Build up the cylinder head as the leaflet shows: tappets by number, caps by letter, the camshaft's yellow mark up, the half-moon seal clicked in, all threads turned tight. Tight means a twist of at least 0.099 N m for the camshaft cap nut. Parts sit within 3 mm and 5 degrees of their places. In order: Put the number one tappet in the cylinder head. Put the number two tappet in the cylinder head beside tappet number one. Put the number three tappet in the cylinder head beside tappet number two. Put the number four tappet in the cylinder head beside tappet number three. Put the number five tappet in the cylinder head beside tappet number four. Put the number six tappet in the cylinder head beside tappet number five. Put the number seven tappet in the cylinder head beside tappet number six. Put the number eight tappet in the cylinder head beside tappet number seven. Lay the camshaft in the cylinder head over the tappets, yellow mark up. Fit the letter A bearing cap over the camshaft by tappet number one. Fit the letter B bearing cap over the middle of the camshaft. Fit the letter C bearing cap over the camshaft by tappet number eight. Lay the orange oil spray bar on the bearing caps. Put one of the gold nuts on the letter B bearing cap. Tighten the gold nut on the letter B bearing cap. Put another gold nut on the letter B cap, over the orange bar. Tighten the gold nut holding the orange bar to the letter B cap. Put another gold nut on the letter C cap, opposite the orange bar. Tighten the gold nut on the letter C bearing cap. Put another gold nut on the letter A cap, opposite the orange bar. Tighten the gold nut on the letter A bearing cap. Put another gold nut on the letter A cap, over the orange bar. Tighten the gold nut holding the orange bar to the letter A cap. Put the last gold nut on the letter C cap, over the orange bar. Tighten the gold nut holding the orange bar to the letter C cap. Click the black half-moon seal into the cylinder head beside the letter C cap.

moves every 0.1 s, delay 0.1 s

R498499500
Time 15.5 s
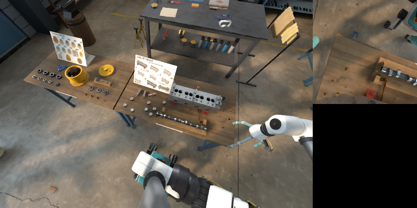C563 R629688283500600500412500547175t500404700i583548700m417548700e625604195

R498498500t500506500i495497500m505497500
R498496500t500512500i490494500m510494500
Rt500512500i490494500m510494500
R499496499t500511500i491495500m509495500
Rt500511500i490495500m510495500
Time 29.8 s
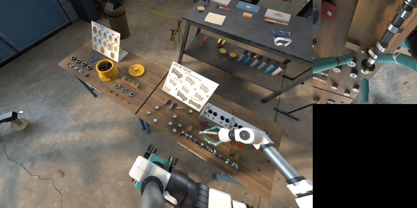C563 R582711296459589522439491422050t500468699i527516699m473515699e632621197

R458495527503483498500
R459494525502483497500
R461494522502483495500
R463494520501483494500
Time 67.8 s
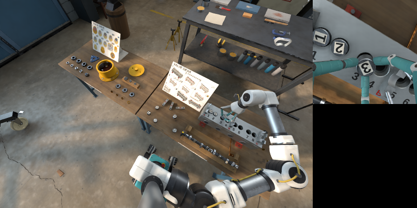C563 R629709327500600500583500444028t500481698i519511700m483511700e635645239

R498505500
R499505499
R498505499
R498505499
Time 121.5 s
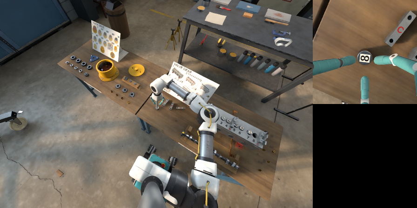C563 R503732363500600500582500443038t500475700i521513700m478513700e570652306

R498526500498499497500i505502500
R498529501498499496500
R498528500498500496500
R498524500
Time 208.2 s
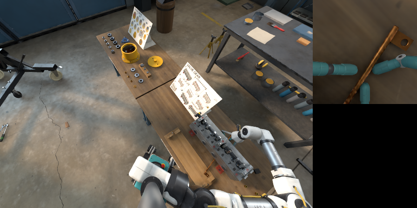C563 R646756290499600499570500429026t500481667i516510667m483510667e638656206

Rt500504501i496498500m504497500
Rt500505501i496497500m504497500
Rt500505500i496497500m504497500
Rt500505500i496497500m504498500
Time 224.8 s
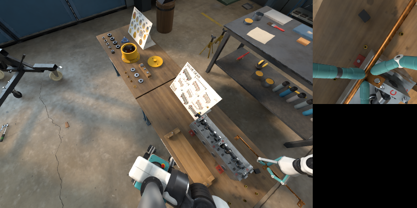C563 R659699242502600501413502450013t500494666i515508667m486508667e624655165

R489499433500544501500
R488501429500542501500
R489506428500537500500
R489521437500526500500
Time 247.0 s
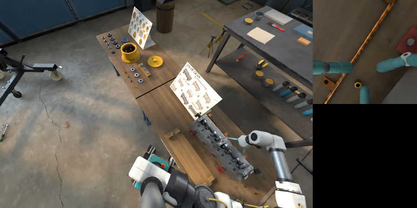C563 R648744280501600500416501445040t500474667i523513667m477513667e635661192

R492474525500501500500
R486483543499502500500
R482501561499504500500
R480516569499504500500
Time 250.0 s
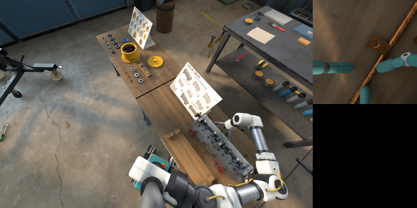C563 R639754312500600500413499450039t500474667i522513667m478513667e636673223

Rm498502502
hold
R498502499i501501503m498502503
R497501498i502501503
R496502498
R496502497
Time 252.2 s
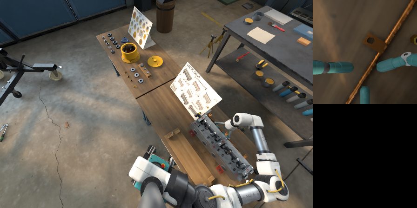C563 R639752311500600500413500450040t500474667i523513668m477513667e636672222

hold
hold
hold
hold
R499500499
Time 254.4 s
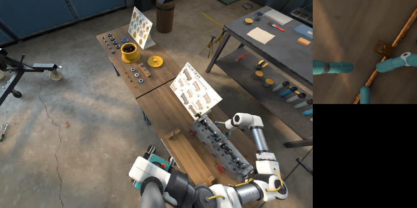C563 R640754312500600500413500450039t500474667i523513667m478513667e636673223

Rm498501502
R498503498
R497502498
R496502498
R495502497
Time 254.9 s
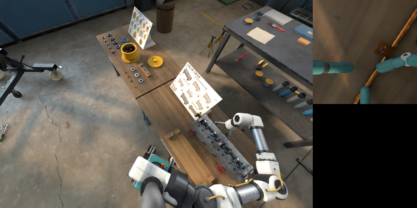C563 R640754312500600500413500450039t500474667i522513667m477513667e636673223

Ri502502503
R495503497
Rm498501502
R495503497
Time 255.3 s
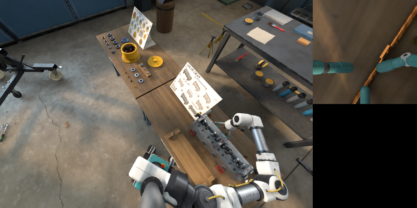C563 R639754312500600501413501450039t500474667i522513667m477513667e636673223

hold
R496503498
Ri503501502
hold
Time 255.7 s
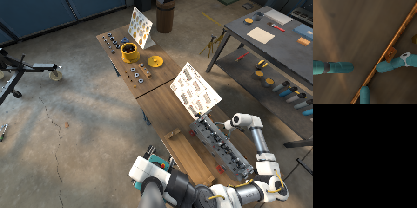C563 R639754311500600501413501450039t500474667i522513667m477513667e636673222

hold
Rm497501502
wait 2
R498499499i503501502
R496499498i503501503
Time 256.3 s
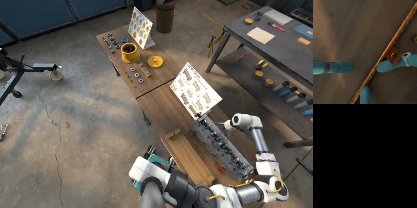C563 R638754311500600501413501450039t500474667i522514667m478513667e636673222

R494498500
R492498503i503501502
R491496508
R490494512m501499499
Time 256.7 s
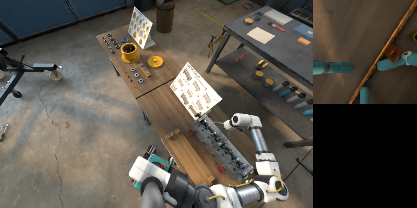C563 R637753311500600500413501450043t500474667i525514669m475514669e636673222

R490489513i499499498m502499498
R491484512i498499498
R493481509i497499498
R495480506
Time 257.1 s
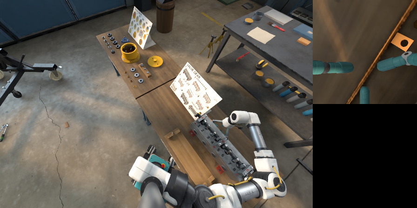C563 R634751315500600500413501450041t500474667i525514668m476513668e635672226

R497485502
hold
hold
hold
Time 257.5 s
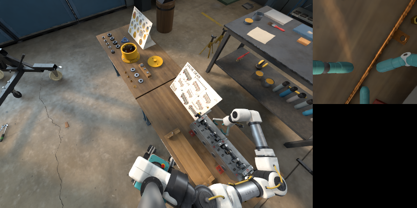C563 R633746316500600500413501450040t500474667i523513668m477513667e636671227

hold
R499487499
R500477496t500505498i494496497m506496497
R505475482t500502500i498499500m502499500
R509484467499500500500t500504498i495497498m505498498
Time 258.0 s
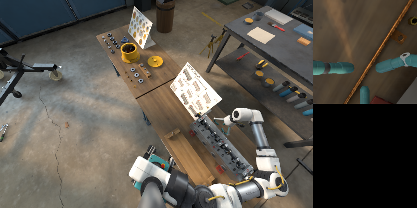C563 R634742316500600501413501450034t500477666i520511666m480511666e636670227

R510500464t500499502i501501502m499501502
R508513472499500501500t500499501m500500501
R504515485
R501510494
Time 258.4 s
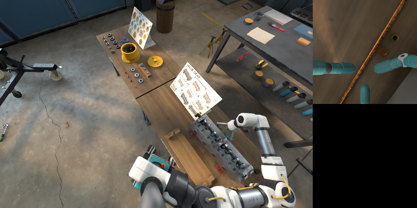C563 R637742306500600500413500450033t500477667i520512668m480512667e637668218

hold
hold
hold
R498512500
R498524500
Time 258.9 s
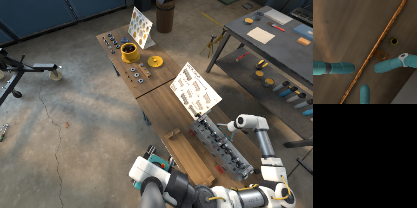C563 R637744305500600499413499450034t500476667i520512668m480512667e637669217

R498533499
R498531500501500499500
R498521499
hold
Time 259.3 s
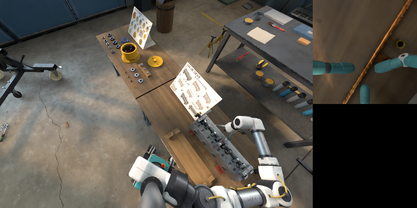C563 R637752305500600499413499450034t500476667i520512668m480512667e636672217

hold
hold
Rt500503500i499499501m502499500
Rt500505500i497498501m504498500
Rt500505500m504498500
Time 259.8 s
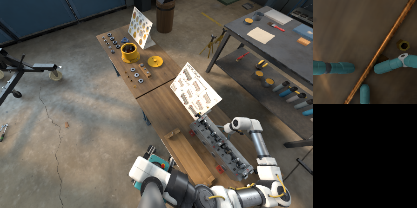C563 R637755305500600500413500450033t500476667i519511666m480512667e636673217

Rt500505500i497498501m504498500
R499499500t500505500i497498501m504497500
Rt500505500m504497500
Rt500505500i497498501m504497500
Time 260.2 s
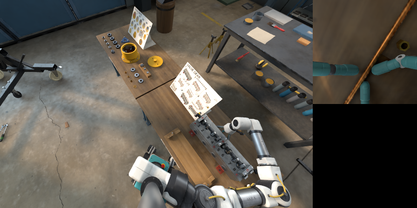C563 R637756305501600500413500450021t500484667i516509666m485509667e636673217

Rt500505500i497498501m504497500
Rt500505500i497499501m504497500
Rt500505500i497499501m504497500
Rt500499500i496498501m505497500
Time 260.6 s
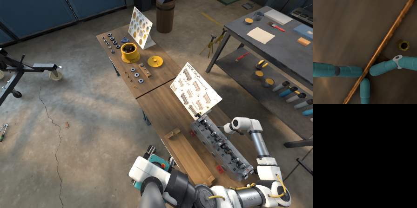C563 R637755305500600500413500450012t500490668i513507666m489506668e636673217

hold
R499499499i496497500m505496499
Ri496497500m505496499
Ri496497500m505496499
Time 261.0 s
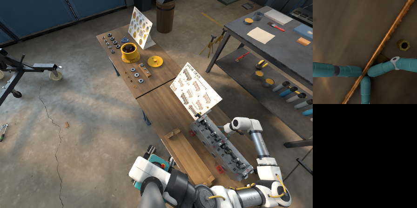C563 R637755305500600500413500450008t500488668i509506668m493505668e636673217

Ri496497500
Ri496497500
Rt500502499i498499499m502498498
R499500500t500505497i495497496m506496496
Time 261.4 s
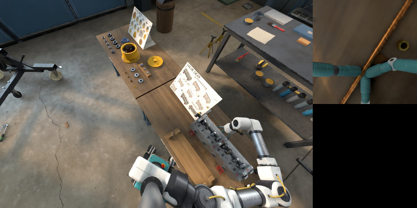C563 R637755305501600500413500450005t500487668i506504668m496504669e636673217

Rt500508495i492495494m509494493
R499499500t500507496i494496495m507495494
Rt500504498i496497497m505496496
R499499500
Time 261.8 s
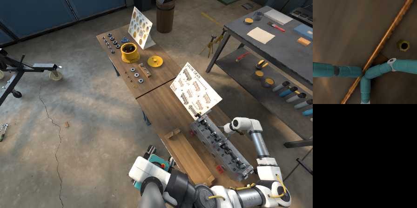C563 R637756305500600500413500450003t500489666i505504667m496503668e636673217

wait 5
R499500499
hold
hold
R499499500
hold
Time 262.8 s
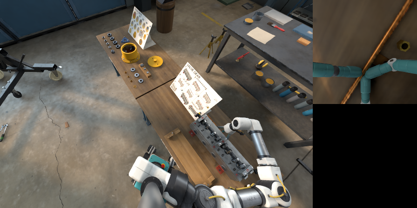C563 R637756305500600500413501450003t500488667i505504667m496504668e636673217

hold
R503498502
R507496504
R513496508
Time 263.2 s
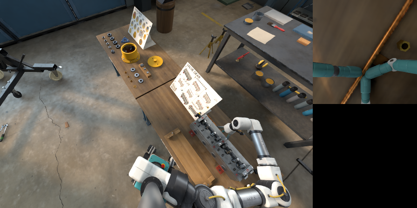C563 R637756305500600500413500450003t500488667i505504667m496504668e636673217

R517496511
R519498512
R517498511
R511498507
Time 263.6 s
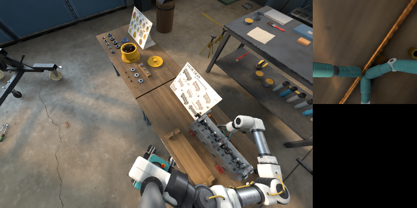C563 R642755308500600500413500450003t500488667i505504667m496503668e636673220

hold
hold
hold
hold
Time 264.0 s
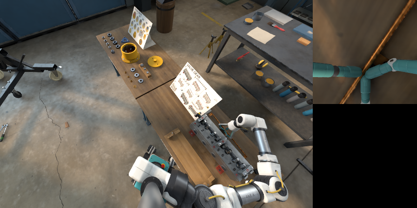C563 R645755310500600500413500450003t500488667i505504667m496504668e636673222

Rt500502499i498498498m503498498
Rt500499500i499500500m501500500
Ri501500500m499500500
Rt500498500i502501500m498501500
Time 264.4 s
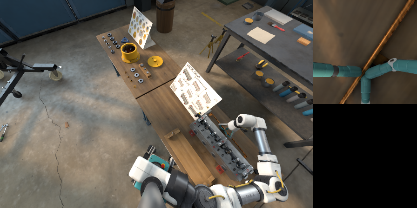C563 R645755310500600500413500450004t500488667i506504667m496504668e636673222

Rt500498500m498501500
R499499500t500497500i502502500m497502500
Rt500492500i509505500m489506500
Rt500489500i512506500m486507499
Rt500492500
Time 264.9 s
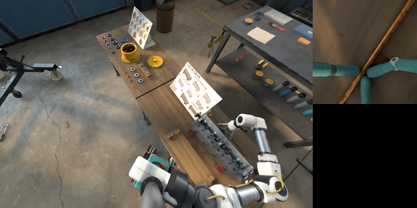C563 R645755310500600500413500450014t500483667i510507667m491506668e636673222

Rt500498501
Ri502501500
hold
R499492499
R499482499
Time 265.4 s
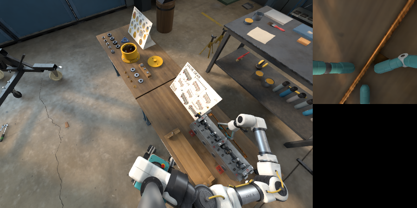C563 R645755310500600500413500450034t500476668i520512667m480512667e636673222

R502469494
R506459486
R509464481
R509481481500500501500
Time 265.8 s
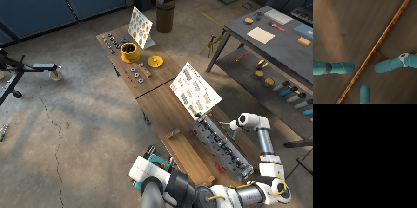C563 R646748308501600500413501450034t500476668i520512667m480512667e636670220

R506498486
R503505493
hold
hold
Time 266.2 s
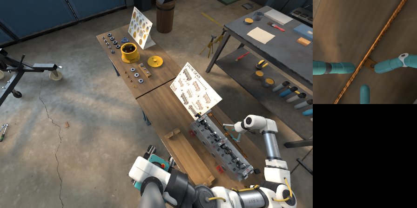C563 R649744304500600500413500450034t500476668i520512667m480512667e637668215

hold
R500511500500502499500
R502523501500503499500
R502532501500503499500
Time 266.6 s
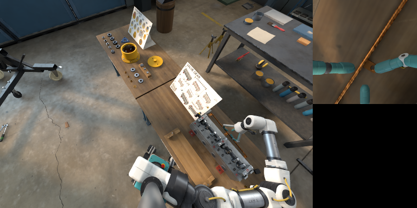C563 R649746304500600500413500451034t500476668i520512667m480512667e637669215

R502530501500503500500
R500521500
hold
hold
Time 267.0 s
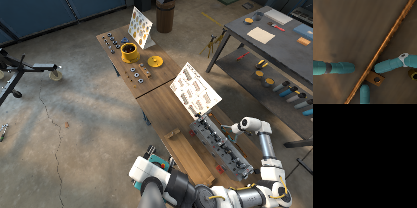C563 R650755304500600500411500454034t500476668i520512667m480512667e636672216

hold
Rt500503500i498499500m502499500
Rt500505500i496497500m504498500
hold
Rt500505500i496497500m504498500
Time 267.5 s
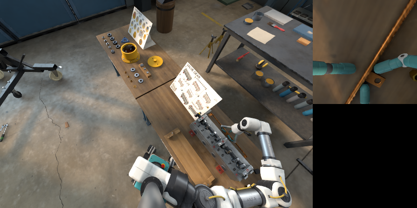C563 R650756304500600500411500454030t500479667i518511667m481511667e636672216

Rt500504500i496498500m504497500
Rt500504500i496498500m504497500
Rt500504501i496498500m504497500
Rt500504501i499500500m500501500
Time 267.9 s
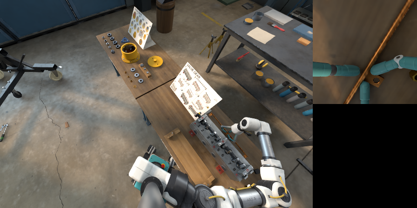C563 R650756304500600500411500454019t500485667i514508668m485508667e636672216

Rt500504501m500501500
R499500500t500505500i500500499
hold
R498501499t500507496i489494494m511494494
Rt500514489i479488486m520488486
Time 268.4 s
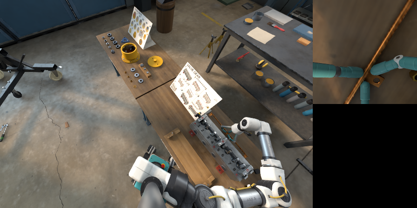C563 R650756304500600500411500454016t500491667i514508668m485509668e636672217

Rt500521483i472483479m528483479
Rt500519485i472484479
Rt500517488m529485480
hold
R499500500t500517489i471485480
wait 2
R499489500
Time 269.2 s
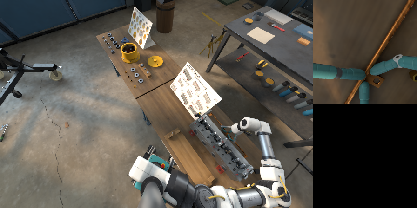C563 R650756304500600500411500454012t500494664i514507667m485507667e636673217

R499476500
R501457501t500516490i471485479m530486479
R501441502500499499500
R500429501
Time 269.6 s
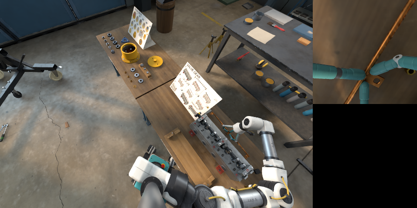C563 R650748304500600500411500454012t500494664i514507667m485507667e636671216

R495424498500498500500
R483425490500498500500
R468431481500497500500
R455439473499497500500t500515491i470486478m530487478
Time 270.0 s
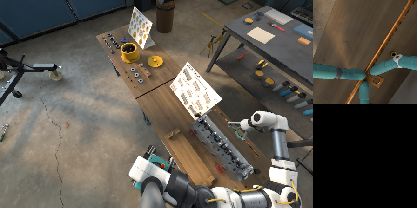C563 R648725303500600501412501452012t500494664i514507667m485507667e637664215

R448447468499497500500
R446452466499497500500
R447459467
R456471473
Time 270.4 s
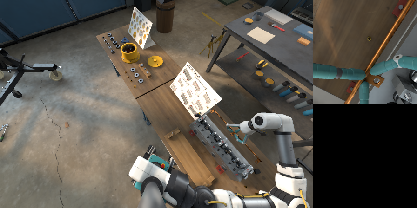C563 R632708294501600501414501449012t500494664i514507667m485507667e638659209

R467484480499499501500
R481494489
hold
R496499498t500514492i470486477
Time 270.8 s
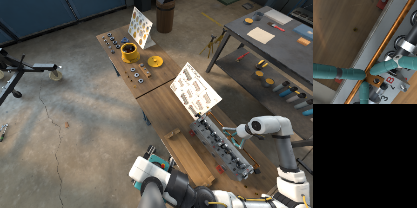C563 R623702288501600500415501448012t500494664i514507667m485507667e638657205

hold
Rt500514493m531488477
hold
R499500500
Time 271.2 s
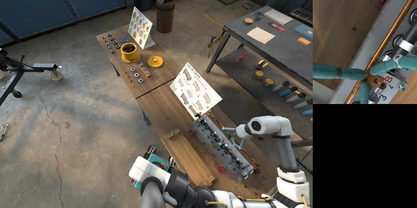C563 R622703287500600500415500448012t500494664i514507667m485508667e638657205

R499502500502501499500
R499504499503501498500
R499505498504501497500
R498505499t500513493
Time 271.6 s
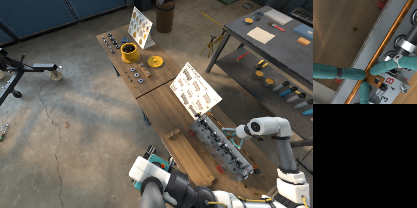C563 R622704287502600502414502449012t500494664i514507667m486508667e638657204

R498504500
R499503500
R499503500
R499503499t500512494i469487476
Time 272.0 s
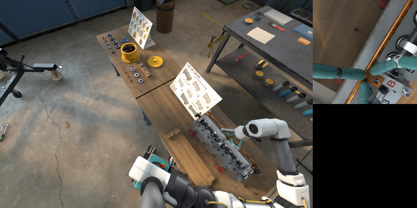C563 R622706287503600504414504449012t500494664i514507667m486508667e638657202

R498503499
R498503500
R498503500
R498503500
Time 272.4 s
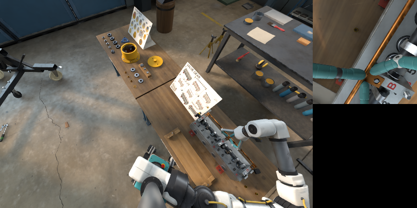C563 R622707287503600504414505449012t500494664i514507667m485508667e638658201

R498502500t500511495i469487475m532489476
R499502499
R499502499
hold
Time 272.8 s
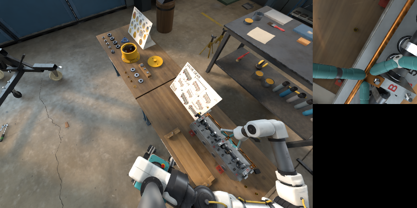C563 R622709287503600504414505449012t500494664i514507667m486508667e638658201

R498500500
hold
Rt500510496
hold
hold
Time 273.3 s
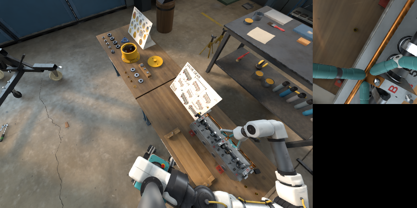C563 R622709287503600504414505449012t500494664i514507667m486508667e637658201

R498498500499500502500
R499499500497500505500
R499499500495500509500
R499500500493500511500t500509497i469487474m532489475e501501509
